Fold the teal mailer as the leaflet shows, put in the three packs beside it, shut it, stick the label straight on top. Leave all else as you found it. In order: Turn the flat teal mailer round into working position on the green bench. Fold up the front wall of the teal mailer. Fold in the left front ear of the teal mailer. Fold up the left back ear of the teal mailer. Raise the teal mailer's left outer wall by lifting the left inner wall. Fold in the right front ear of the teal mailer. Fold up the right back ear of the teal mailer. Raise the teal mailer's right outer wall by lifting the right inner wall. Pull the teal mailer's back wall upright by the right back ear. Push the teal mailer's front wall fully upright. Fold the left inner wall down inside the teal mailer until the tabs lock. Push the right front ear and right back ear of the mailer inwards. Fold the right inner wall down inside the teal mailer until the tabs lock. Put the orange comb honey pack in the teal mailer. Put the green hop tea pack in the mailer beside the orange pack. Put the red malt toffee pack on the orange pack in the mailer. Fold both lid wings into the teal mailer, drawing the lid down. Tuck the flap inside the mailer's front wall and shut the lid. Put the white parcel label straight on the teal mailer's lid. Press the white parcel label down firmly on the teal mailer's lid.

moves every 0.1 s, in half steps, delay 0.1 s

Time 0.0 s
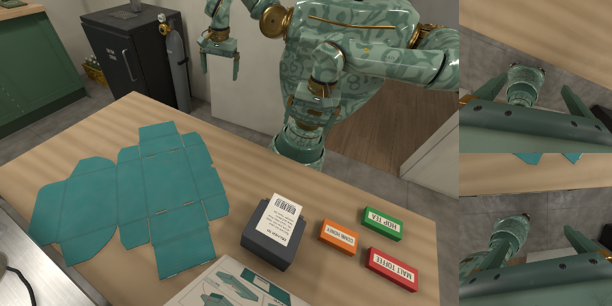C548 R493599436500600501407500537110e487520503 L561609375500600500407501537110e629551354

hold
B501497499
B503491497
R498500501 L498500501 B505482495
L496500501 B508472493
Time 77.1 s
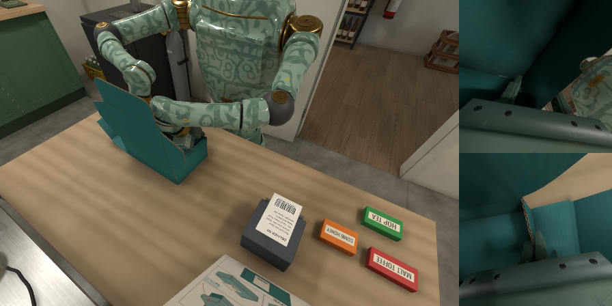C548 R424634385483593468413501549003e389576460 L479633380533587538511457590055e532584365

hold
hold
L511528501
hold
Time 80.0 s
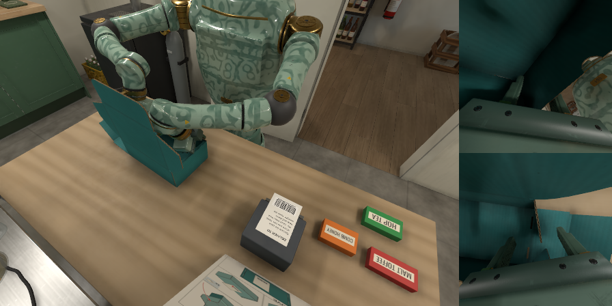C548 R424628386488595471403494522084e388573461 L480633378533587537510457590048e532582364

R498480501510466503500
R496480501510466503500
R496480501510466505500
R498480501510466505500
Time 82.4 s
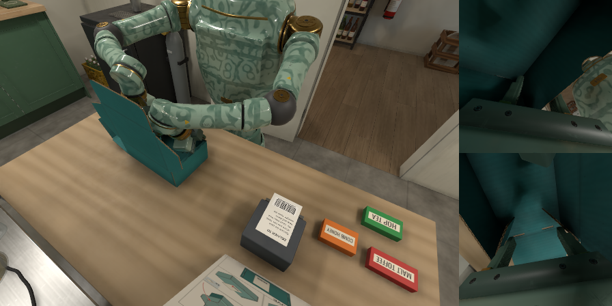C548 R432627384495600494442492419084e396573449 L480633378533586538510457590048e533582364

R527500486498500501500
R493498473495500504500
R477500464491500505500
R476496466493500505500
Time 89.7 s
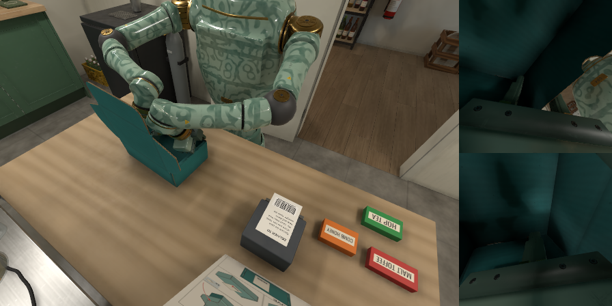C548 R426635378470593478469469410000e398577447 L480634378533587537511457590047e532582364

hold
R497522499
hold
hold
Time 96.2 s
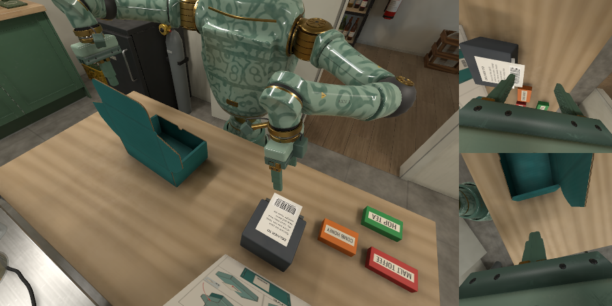C548 R411592405512599492441500419000e387555478 L541610329522597487554499584081e595569358

L583512446495494493500
L575522442495494493500
L569530436495496493500
L562538430494496494500
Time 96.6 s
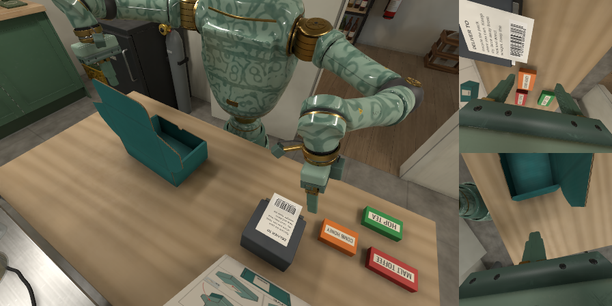C548 R411592405512599492441500419000e387555478 L559614316527595485551499586081e604572362

L554538435494496496500
L532524459
L510508486497500499500
hold
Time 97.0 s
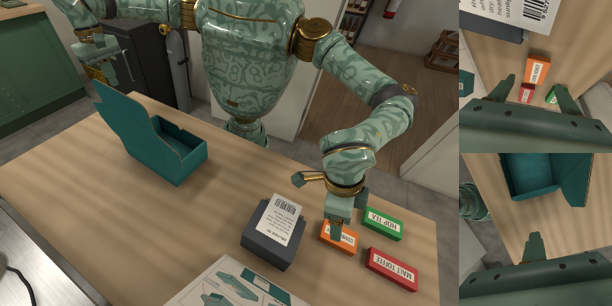C548 R411592405511599492442500419000e387555478 L569621305530594484549499587081e604576363

hold
hold
hold
L498498501
L496498501
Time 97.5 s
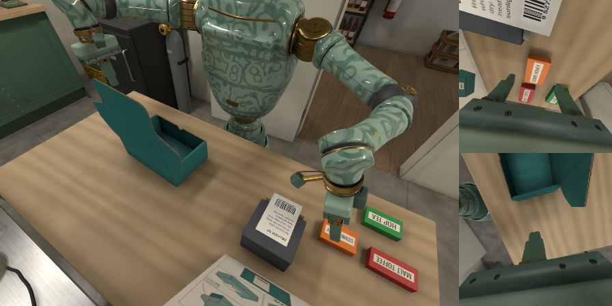C548 R411592405511599492442500419000e387555478 L568621305530594483549500587081e604577363

hold
hold
hold
L508528499
L518558496
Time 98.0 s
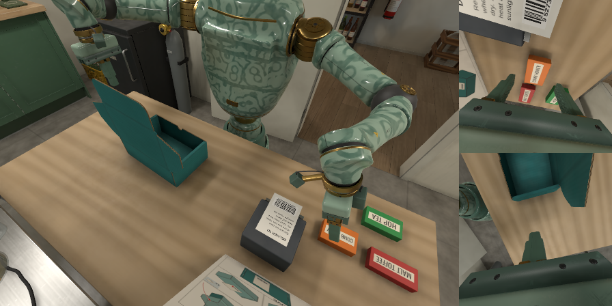C548 R411592405511599492442500419000e387555478 L568621305530594483549500587081e604577363

L520564495
L518554496
L516544497
L514536497
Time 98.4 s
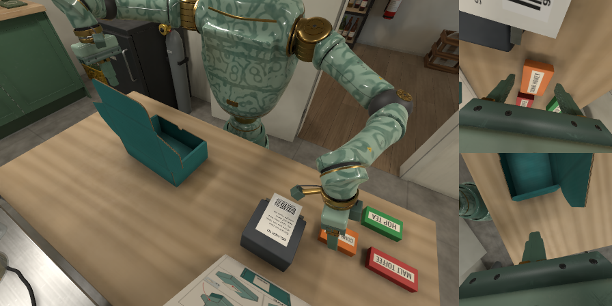C548 R411592405511599492442500419000e387555478 L571633304530594483549500587081e605581365

L506520498
L502506499
hold
hold
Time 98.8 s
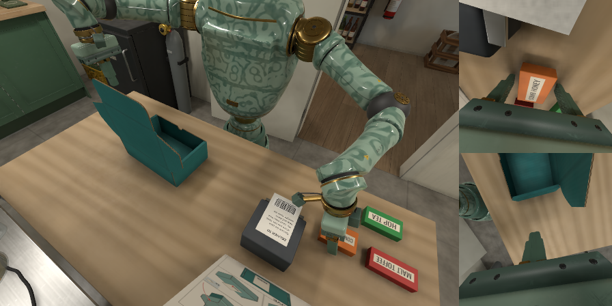C548 R411592405511599492442500419000e387555478 L573638303530594483549500587081e605583365

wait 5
L501498502500500500496
hold
L500498500500500500496
hold
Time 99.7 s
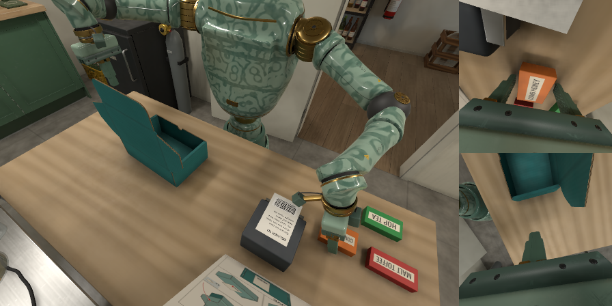C548 R411592405511599492442500419000e387555478 L573638303530594483549500587077e605583365

L500500500500500500496
hold
L501498502500500500496
hold
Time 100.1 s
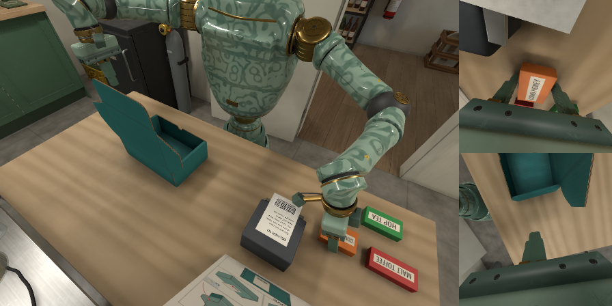C548 R411592405511599492442500419000e387555478 L573638303530594483549500587069e605583365

L501498502500500500496
hold
L500500500500500500496
hold
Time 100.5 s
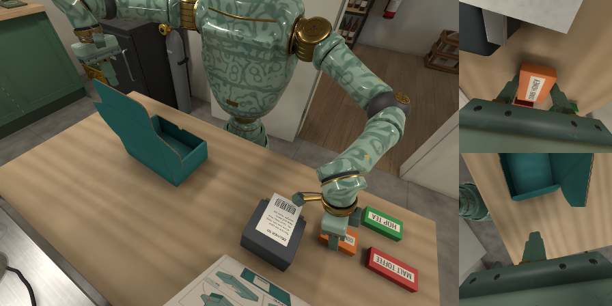C548 R411592405511599492442500419000e387555478 L573638303530594483549500587061e605583365

L500500500500500500496
hold
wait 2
L499456509
L496412518
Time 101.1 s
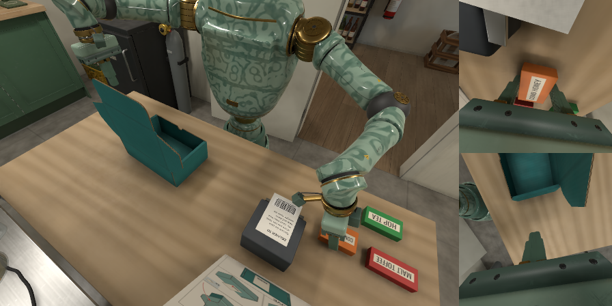C548 R411592405511599492441500419000e387555478 L573637304530594484549499587057e605583365

L490398525500502500500
L477412531500508500500
L457434542500516500500
L438454553500524500500
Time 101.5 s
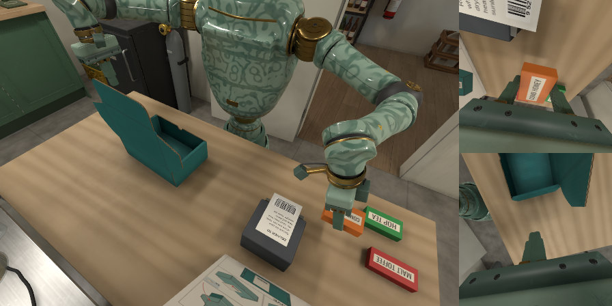C548 R411592405511599492441500419000e387555478 L569618309529594481553501585057e608576365

L425466560502530499500
L417472560502532499500
L414478557500532500500
L410484552500532500500
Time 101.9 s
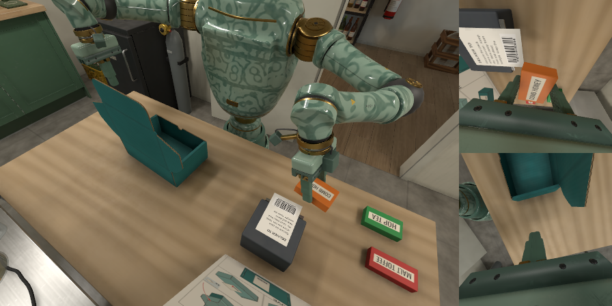C548 R411592405511599492441500419000e387555478 L552611322524594476570500571057e605573363

L406490547500532500500
L405494543500532500500
L404494542500532500500
L404496540501530502500
